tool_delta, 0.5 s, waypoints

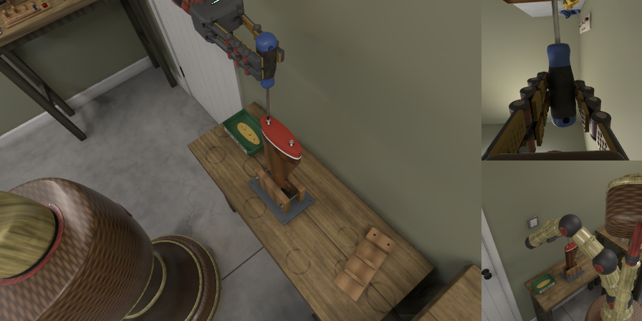R 0 301 378, 56 7 -83, 83 -1 56, 32. Base. Camera 813, -12 86 51, 99 13 0

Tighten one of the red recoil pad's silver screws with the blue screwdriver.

R520505516499500500468 B500499500
